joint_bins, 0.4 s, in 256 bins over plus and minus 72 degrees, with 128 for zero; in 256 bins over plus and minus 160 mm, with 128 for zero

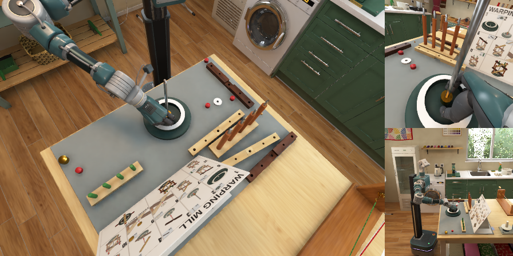R joints 83 67 -102 104 98 -31 15, 527 -171 48, -15 38 -91, 93 37 0, 41, tips 15 19 124, 24 75 125, 6 75 125, -10 40 66, -22 39 60. Torso joints 719. Base. Camera 882 -275 726, -35 24 -91, 40 91 9

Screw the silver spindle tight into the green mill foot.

120 111 143 95 172 85 48 110 128 128 128 128 128 128 128 128 128 128 128 128 128 128 128 129 128 128 128
